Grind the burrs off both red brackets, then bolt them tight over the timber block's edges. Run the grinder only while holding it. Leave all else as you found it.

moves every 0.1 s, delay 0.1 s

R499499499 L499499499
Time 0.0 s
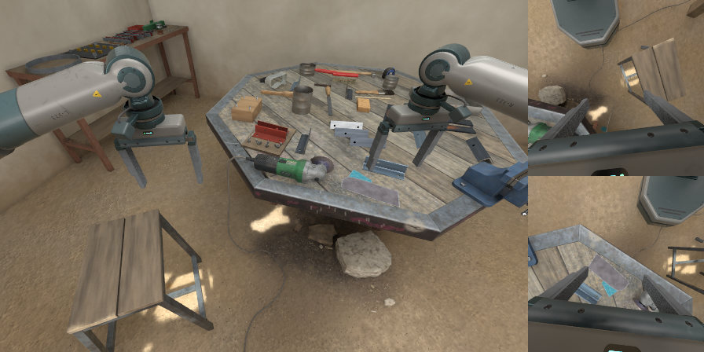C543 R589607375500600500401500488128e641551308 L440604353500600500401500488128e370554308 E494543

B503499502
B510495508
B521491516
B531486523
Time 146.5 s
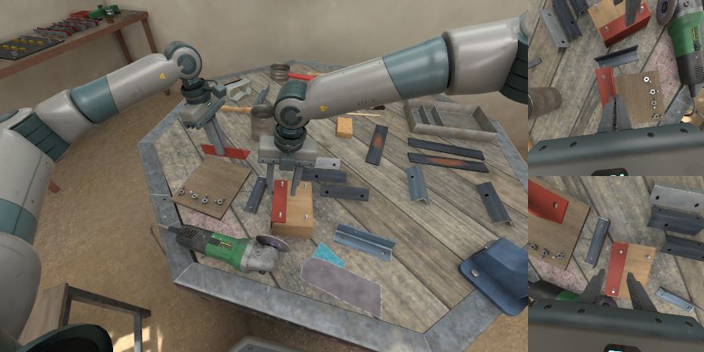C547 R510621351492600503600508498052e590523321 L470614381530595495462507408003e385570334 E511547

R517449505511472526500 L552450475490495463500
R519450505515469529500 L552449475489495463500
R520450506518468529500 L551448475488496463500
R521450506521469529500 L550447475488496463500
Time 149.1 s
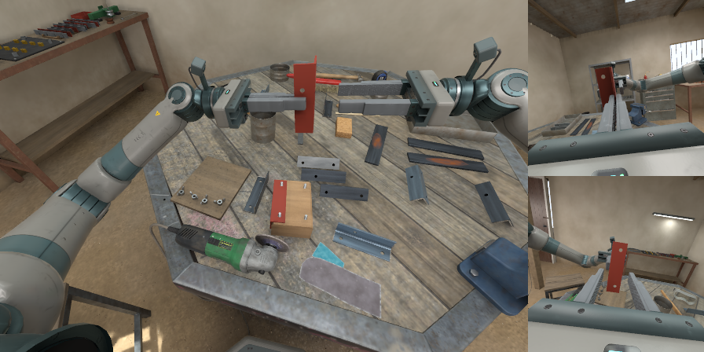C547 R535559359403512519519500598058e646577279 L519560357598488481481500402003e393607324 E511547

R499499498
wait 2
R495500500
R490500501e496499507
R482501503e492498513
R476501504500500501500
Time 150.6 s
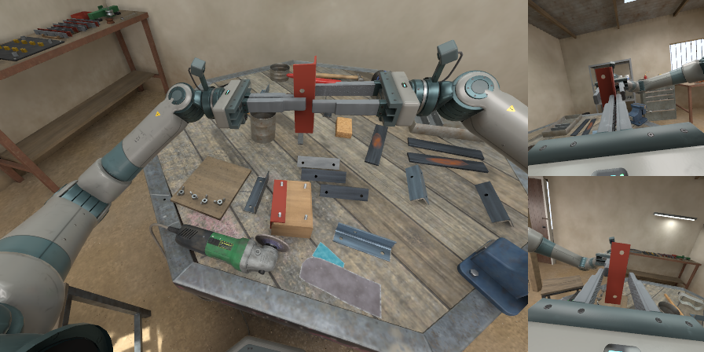C547 R523560361402511519519500598058e641577286 L519561357597488481481501402003e393607324 E511547

R500499499500500500460
R500499499500500500460
R500499499500500500460
R500499498500500500490
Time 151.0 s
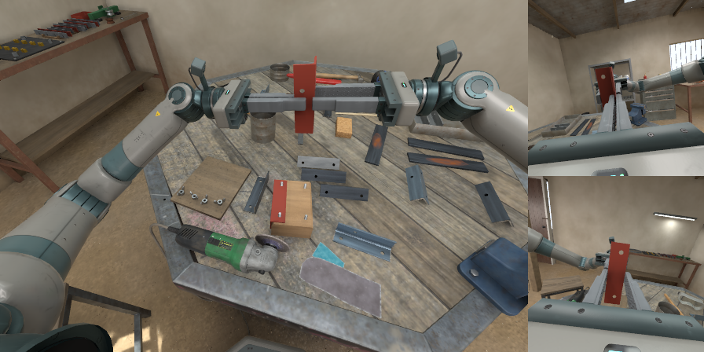C547 R523560361402511519519500598040e641577286 L519561357597488481481500402003e393607324 E511547

R500499498500500500490
R500499498500500500490
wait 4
L499498499500499500519
hold
hold
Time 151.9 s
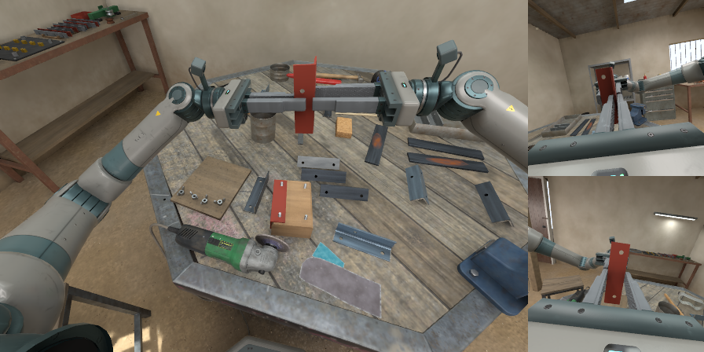C547 R523561361402511519519500598040e641577286 L519560357597488481481500402022e393607324 E511547

R499497499
R501497499 L496501500
R504497498 L489501501
R508499497501500499500 L478505503500500502500
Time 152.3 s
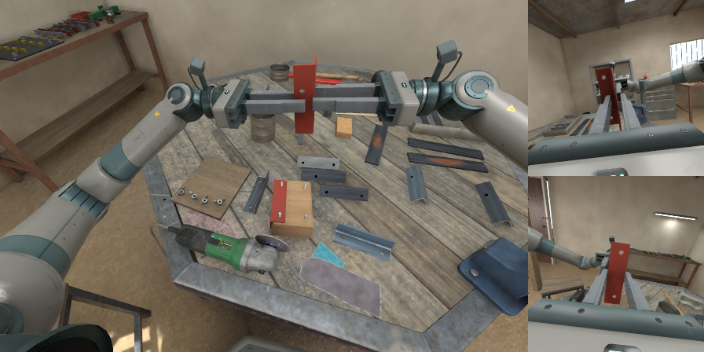C547 R523560361402511519519500598040e641576286 L518560357598488481481500402022e392607323 E511547

R511502495503500497500 L469510503499500506500
R510509494508498490500 L465519503499501513500
R507518493514496482500 L467529501498500522500
R503527492520493474500 L470537499497500529500
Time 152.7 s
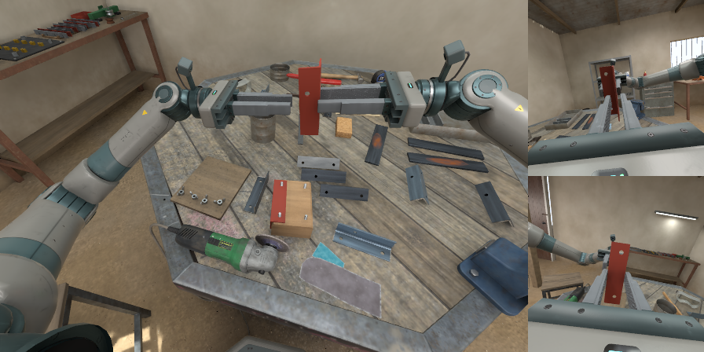C547 R526562360403517518518494598040e643574284 L509565359598496481481498402022e383602321 E511547

R501535491523490469500 L472543498497498534500
R499539491525487466500e494468516 L474546498497497537500
R499540491525484464500e491467519 L474548498497496538500
R500540491524481464500e486468523 L473547498497495538500
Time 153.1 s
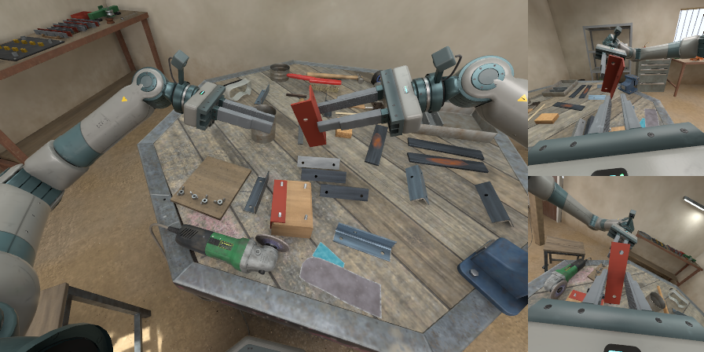C547 R526574358412544516499466594040e642564288 L501579358593531482486488402022e374586322 E511547

R500540490523479464500e481473526 L472547497498494538500
R501539491520476464500 L471546498499493538500
R501539490518474465500 L471545498499492538500
R502537490516472465500 L470544498500492538500
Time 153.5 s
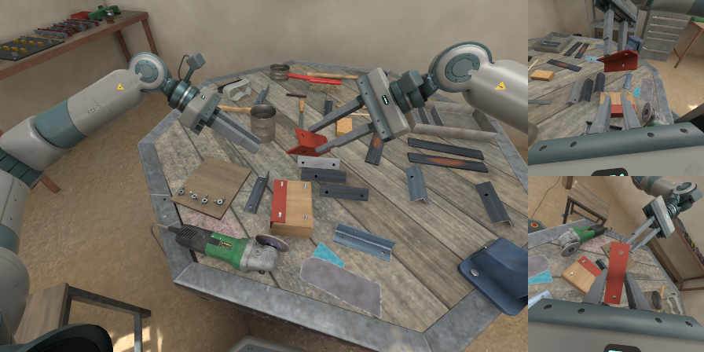C547 R526587355433573512460451578040e636556297 L492595358574566486499481402022e373575325 E511547

R503537490513470466500 L470543498501491538500
R503536490510468466500 L469542498502491538500
R503536490507466467500 L469541499503490537500
R503535490505466468500e455482533 L468540499504490536500
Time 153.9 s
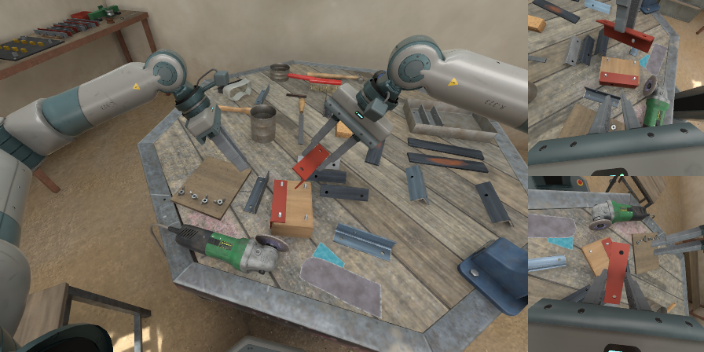C547 R527600352462592506421465550040e624549308 L482609357541591492516484403022e379568332 E511547

R503535491502468470500 L468540498505490533500
R503534492500472475500 L469541497505492527500
R503535493499479482500 L470543496504494519500
R502532495500487489500 L473542496502497512500
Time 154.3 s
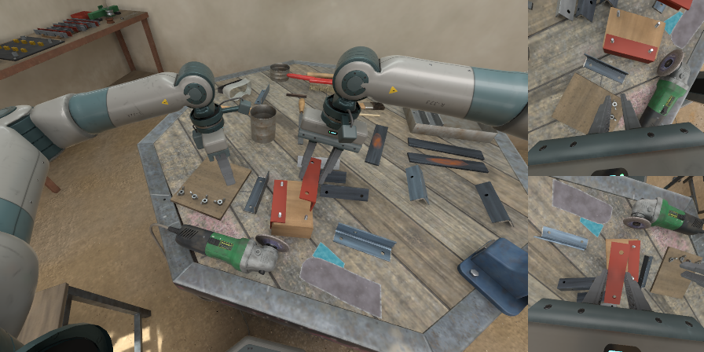C547 R528612349493600501402493518040e610546316 L472623357508600499530497405022e386568335 E511547

R501527496 L477537496
R500517498500497498500 L484527497
R501509498 L491515497
hold
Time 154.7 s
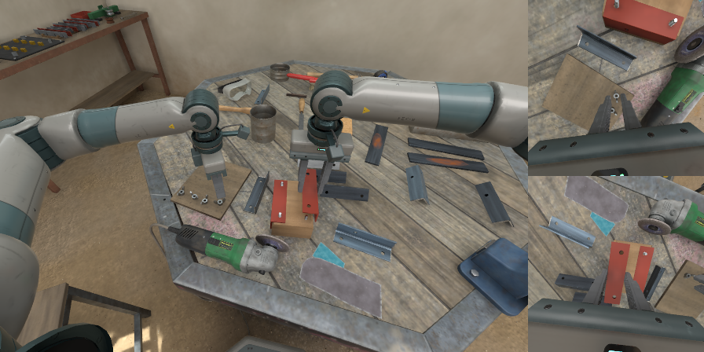C547 R528621348500600500400500509040e608550318 L465635356500600500532500405022e383573333 E511547

L499501499
hold
hold
L501499499
hold
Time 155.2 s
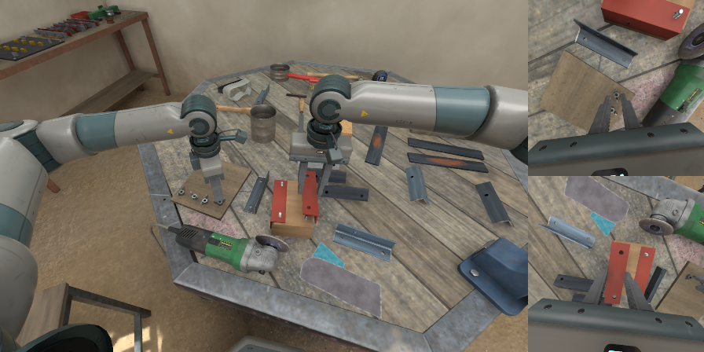C547 R528622348500600500400500509040e608550318 L464636356500600500532500405022e382573332 E511547

R501497499 L502499499
R502497499 L502499499
hold
hold
hold
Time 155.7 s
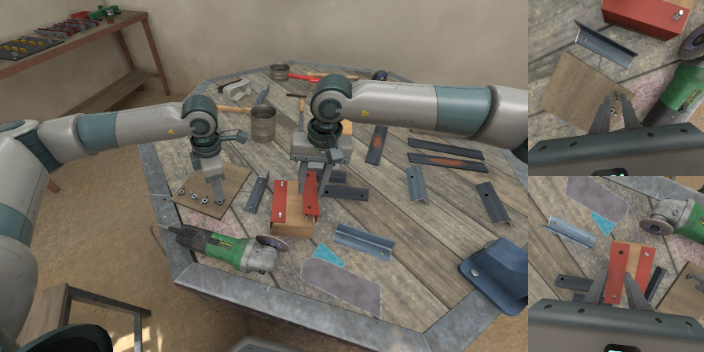C547 R529622349500600500400500509040e608550318 L464636356500600500532500405022e383573333 E511547

hold
R500501499
R500505499500500499500
R500511499
R500515499
R500515499
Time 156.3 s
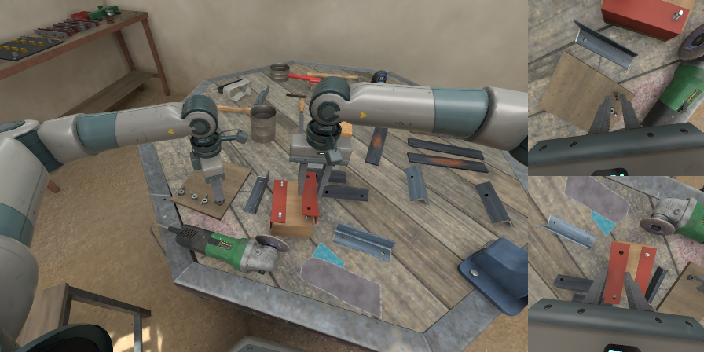C547 R529624349500600500400500509040e607552318 L464636356500600500532500405022e383573333 E511547

R500514499
hold
hold
hold
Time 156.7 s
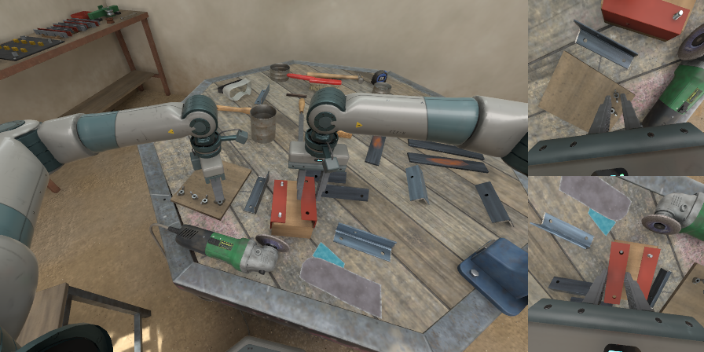C547 R528629349500600500400500509040e607554318 L464636356500600500532500405022e383573333 E511547

hold
R501499498
R501500498500501500500
R501502498
R500503499
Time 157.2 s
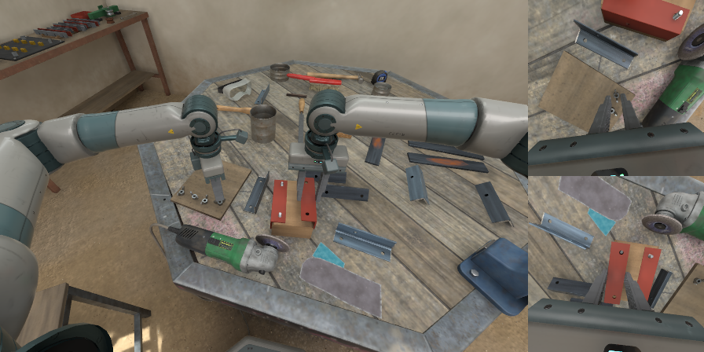C547 R528629348500600499400500510040e607554318 L464636356500600500532500405022e383573333 E511547

R500504499
R500504499
R500504499
hold
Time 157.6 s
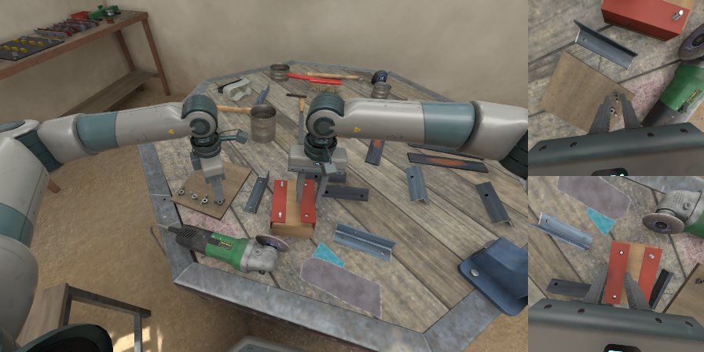C547 R528631348500600499401501510040e607556318 L464636356500600500532500405022e383573333 E511547

hold
R501499499
hold
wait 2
R500500498 L500504499
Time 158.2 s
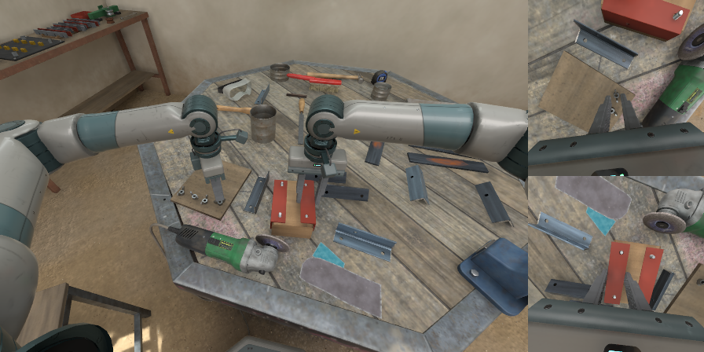C547 R528632349500600499400500510040e607556318 L464636356500600500532500405022e383573333 E511547

R500501498 L500510499
R500503499 L499518498
R500504499 L499523498
R501504499 L499522498
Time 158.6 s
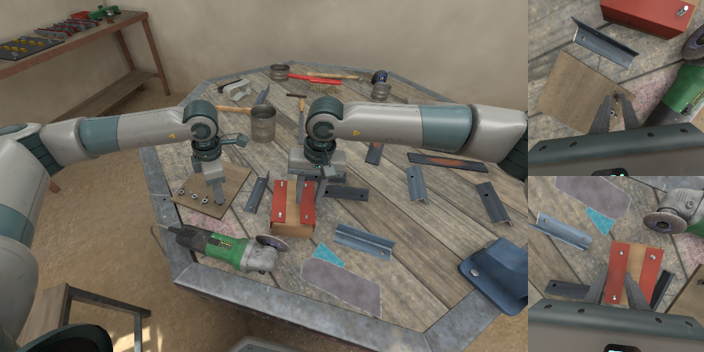C547 R528633348500600499401500510040e607557318 L464641356500600500532500405022e383575332 E511547

R501503499500500500512 L500517499e501506499
R501501499 L501510499
hold
hold
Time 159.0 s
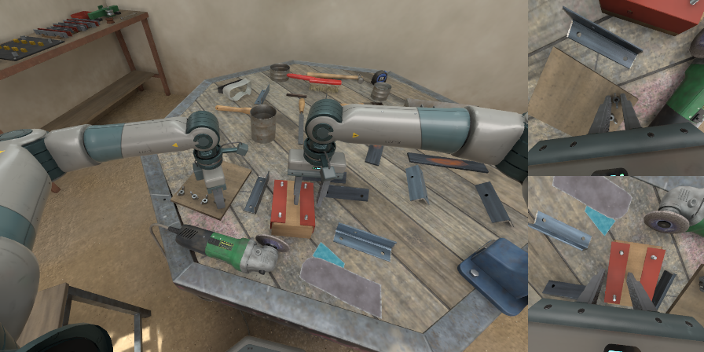C547 R528634348500600499400500510052e607557318 L464645356500600500532500405022e383577332 E511547

R500498499 L500499499500500500478
R500491499
R500481499500501500500
R500471500500506500500
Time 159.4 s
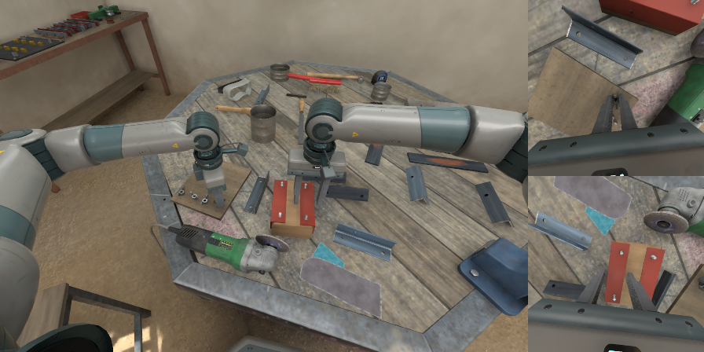C547 R528632348501600499401501510052e607556318 L464646356500600500532500405015e382577331 E511547

R500466501499514501495
R499470503496527502500e498484501 Le502501501
R497478505494539502495 L501499499
R496488506492549502500
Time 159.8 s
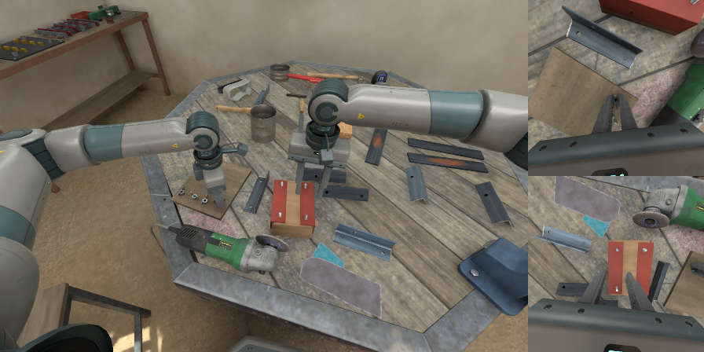C547 R528623350499600496406500534042e607551318 L464645356500600500532500405015e382577332 E511547

R495493507491555501495
R495496508490558500500
R495497508489559499495
R495498508489559498500
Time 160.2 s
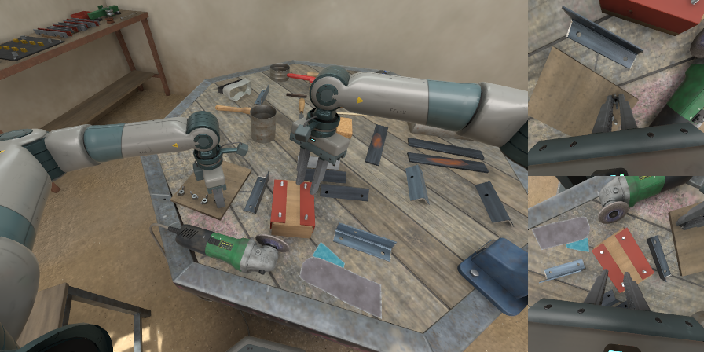C547 R526621352493599488444506583032e605551319 L464645356500600500532500405015e383577331 E511547

R495498508488559497496e494501504
R495498508487559496500e492499504 Le501499501
R495497508485558495495e491497504
R495498508484558493500e489498505
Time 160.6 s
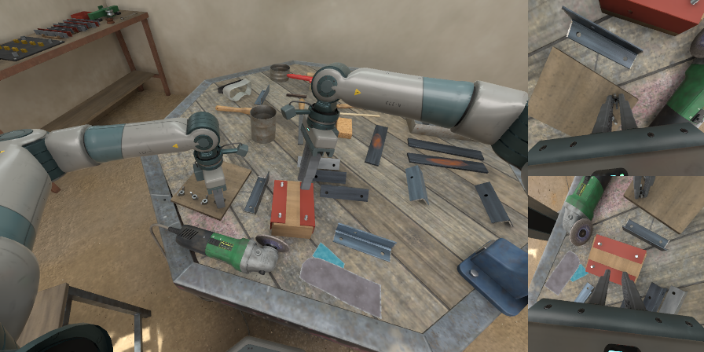C547 R524621355487597480507521597023e603551320 L464646356500600500532500405015e383577332 E511547

R495497508484557492495e489498505
R495497508483557490500
R495497508482556489495
R495496508481556488500
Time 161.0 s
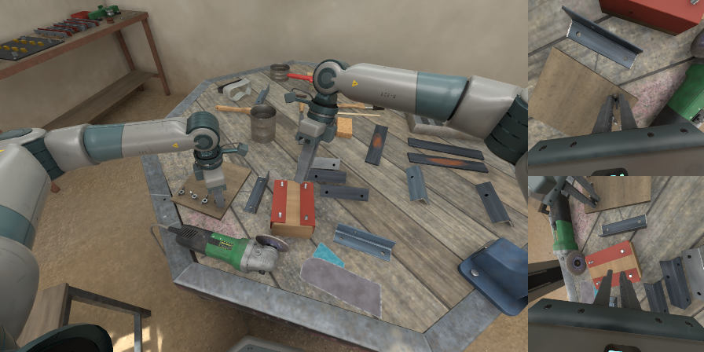C547 R522620358481594471565534568013e600550322 L464645356500600500532500405015e383577332 E511547

R495496508480555487497
R496497508479555486500
R495497508478554485500
R495497508478553483500
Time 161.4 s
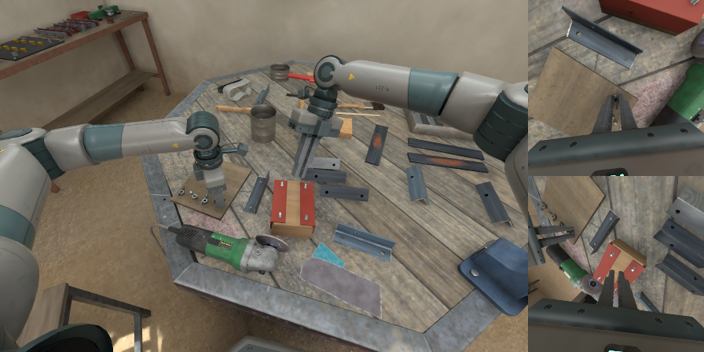C547 R521619361475590463595530508009e595549323 L464645356500600500532500405015e383577332 E511547

R495498508478551483491
R496502507479545484500
R497507506482538486500
R498511504487526490500
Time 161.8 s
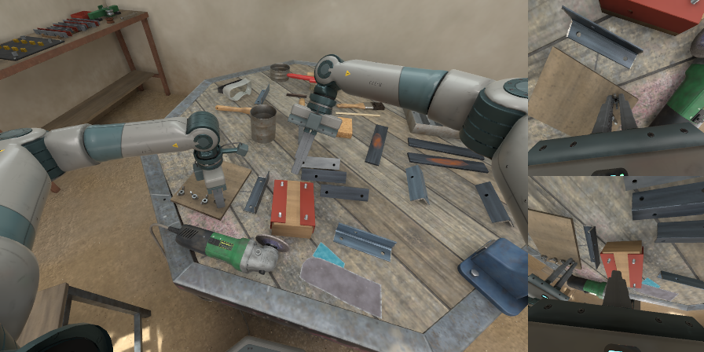C547 R519620364470585457588508453000e590549325 L464645356500600500532500405015e383577332 E511547

R499512501493515494500
R500509500
hold
R501501499
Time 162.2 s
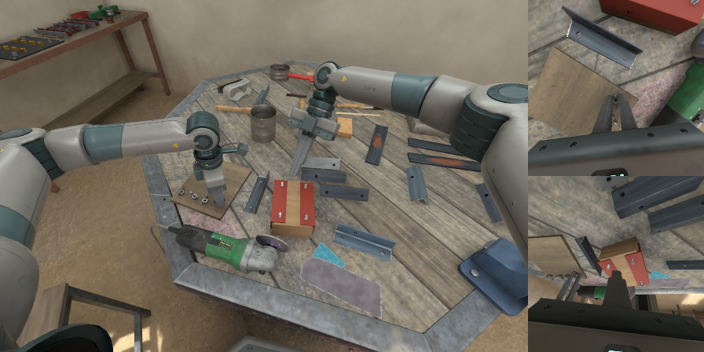C547 R519623365468584456581500442000e588552325 L464645356500600500532500405015e383577331 E511547

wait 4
R501500499
hold
hold
R501504499 L501490499
